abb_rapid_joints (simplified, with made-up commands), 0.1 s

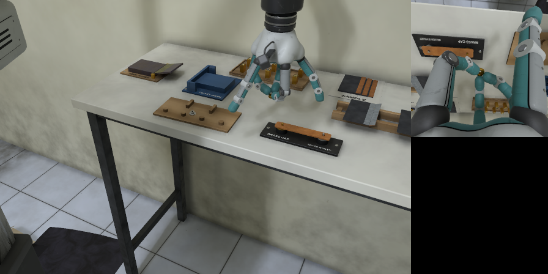R joints 62 52 89 0 39 -79, 335 -520 947, 0 1 -100, 96 28 0, 11, tips 0 -13 133, 98 -32 142, 8 11 132, -8 11 133, -94 -30 143. Torso joints 834. Base. Camera -370 -436 1329, 82 7 -57, 7 -100 -2
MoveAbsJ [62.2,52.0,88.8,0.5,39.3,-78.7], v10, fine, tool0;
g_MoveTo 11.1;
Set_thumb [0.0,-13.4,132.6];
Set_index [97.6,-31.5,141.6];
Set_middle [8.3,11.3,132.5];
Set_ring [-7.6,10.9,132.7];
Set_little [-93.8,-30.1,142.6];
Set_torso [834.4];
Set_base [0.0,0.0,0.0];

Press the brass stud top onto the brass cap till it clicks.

MoveAbsJ [64.2,54.3,85.6,-0.2,40.1,-81.5], v200, fine, tool0;
g_MoveTo 0.0;
Set_thumb [0.0,-9.8,130.2];
Set_index [102.0,-32.8,138.2];
Set_middle [6.4,8.6,130.3];
Set_ring [-5.6,8.7,130.8];
Set_little [-93.8,-30.0,142.6];
Set_base [0.0,0.2,0.0];
